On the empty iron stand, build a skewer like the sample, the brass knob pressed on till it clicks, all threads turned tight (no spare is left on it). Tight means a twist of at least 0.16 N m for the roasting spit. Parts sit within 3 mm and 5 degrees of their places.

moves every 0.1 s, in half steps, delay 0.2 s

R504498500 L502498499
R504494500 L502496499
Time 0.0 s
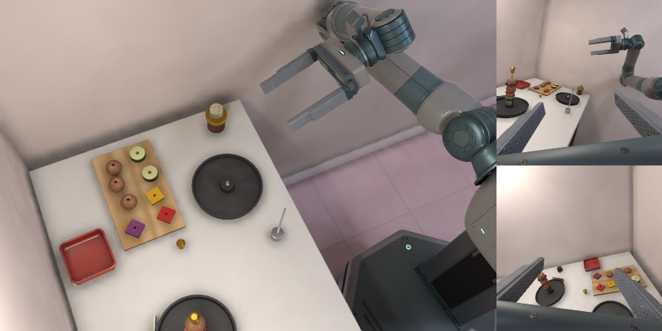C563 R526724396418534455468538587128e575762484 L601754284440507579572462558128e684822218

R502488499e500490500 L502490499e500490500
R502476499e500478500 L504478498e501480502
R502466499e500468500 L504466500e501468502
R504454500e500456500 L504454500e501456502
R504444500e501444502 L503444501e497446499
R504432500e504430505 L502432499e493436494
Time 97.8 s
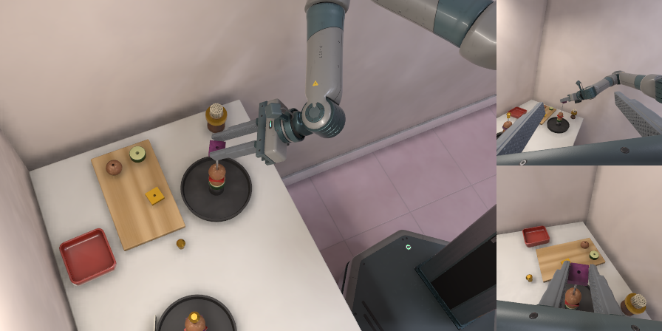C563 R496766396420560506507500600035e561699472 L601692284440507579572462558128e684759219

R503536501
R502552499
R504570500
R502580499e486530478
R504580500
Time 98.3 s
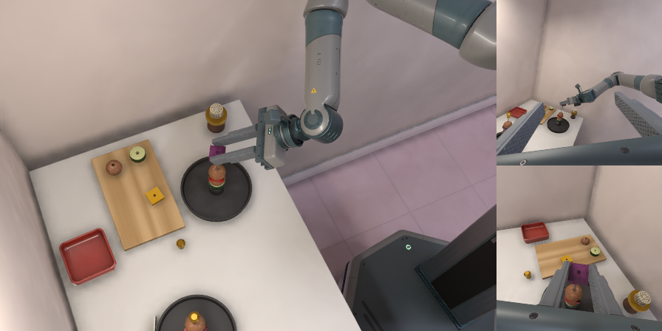C563 R496775396420560506507500600035e560703470 L601692284440507579572462558128e684759219

R502566499
R504550500
R504530500
R503514501500500500509
R503504501
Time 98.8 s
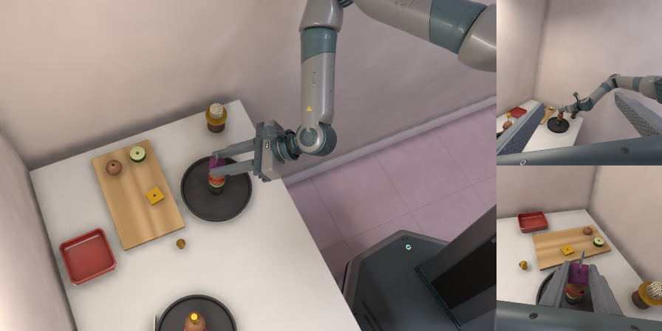C563 R496787396420560506507500600035e559707467 L601692284440508579572462558128e684759218

R502500499
hold
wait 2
R523482499
R545464498
R570438496
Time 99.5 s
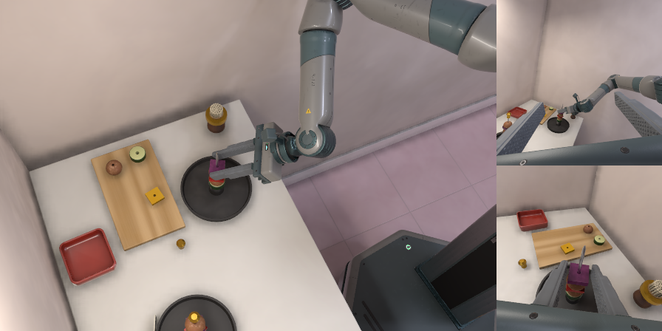C563 R496789396420560506507500600044e558708467 L601692284440507579572462558128e684759218

R576416494498498501500
R531404495498494501500
R470400500501490502500
R411414501501486502500
R377428498501482502500
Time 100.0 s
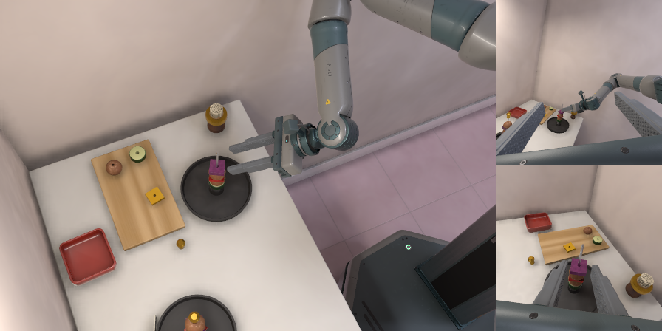C563 R506775395420560504506500600044e562703472 L601692284440507579572462558128e684759218

R363444496498478501500
R358454494499476503500
R356470494499476503500e486480488
R356488499499476503500e481490482
R362520509499480503500
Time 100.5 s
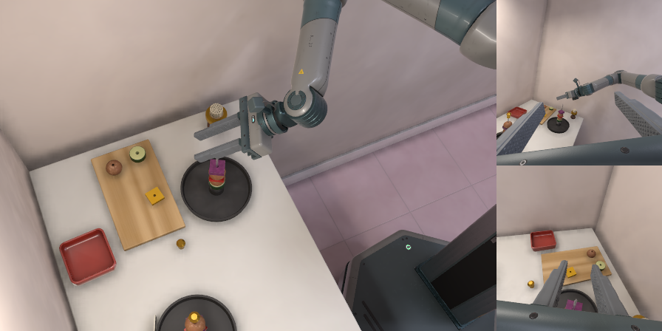C563 R481763395420560494492500600044e563696475 L601692284440507579572462558128e684759218

R374550521501482502503
R396586532501488502500
R415608541501490502500
R433624542
R441628545500494500500
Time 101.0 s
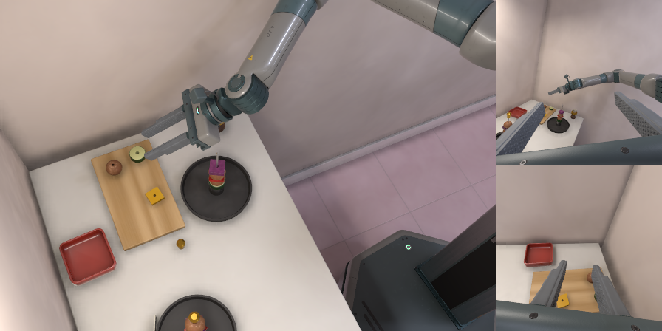C563 R454770398421559484480500598047e558699469 L601692284440508579572462558128e685759219

R447628544500496500500
R451622543
R460604534500498500500
R472580527
R487550516
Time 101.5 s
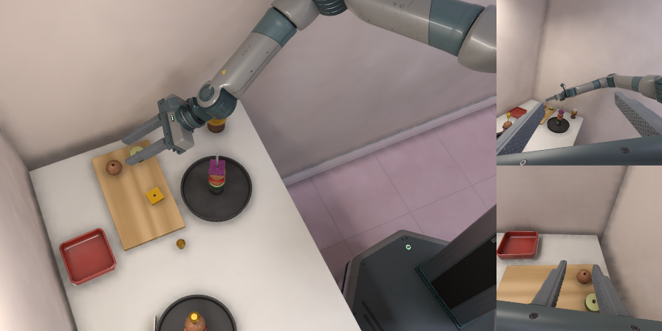C563 R441795407421559481476500597047e554711460 L601692284440508579572462558128e685759219

hold
hold
hold
hold
R502498499
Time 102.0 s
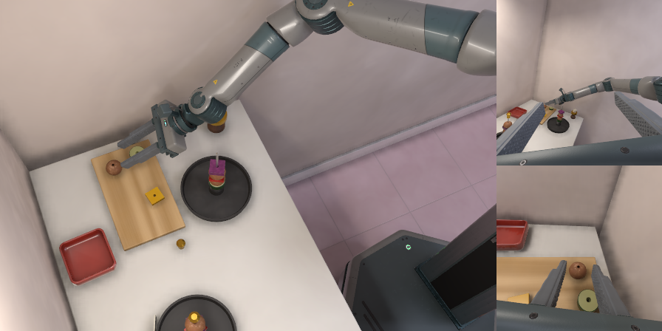C563 R439804410421559480476500597047e554716457 L601692284440508579572462558128e685759219

R490504498
R471516493
R458530488
R454544485
R465548489
